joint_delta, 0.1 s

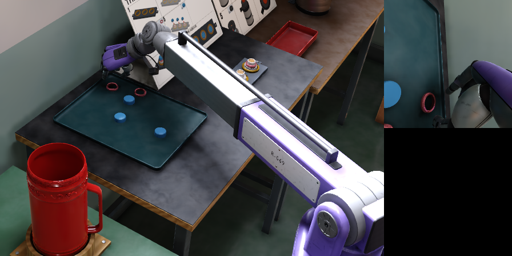R joints 42 86 312 31 -54 -91, 765 -552 53, 19 -42 -89, 88 47 -4, 22, tips 15 19 122, 15 75 123, 7 36 87, -8 32 78, -18 32 70. Torso joints 645. Base. Camera 246 951 1200, 13 -76 -64, -96 -25 10

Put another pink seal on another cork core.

R500491506512505485499t500499500i500500500m500500499r500500500l500500500 B500500500
